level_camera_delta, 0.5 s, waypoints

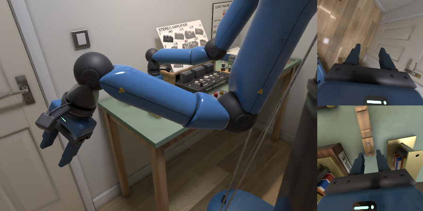R -52 487 1051, -1 100 0, 64 0 -77, 36. L -263 302 377, -57 82 -4, -73 -49 47, 54. Base. Camera 538, -4 47 88, 100 7 0

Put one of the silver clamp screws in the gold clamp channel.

R499518500 L500500500 B500500500
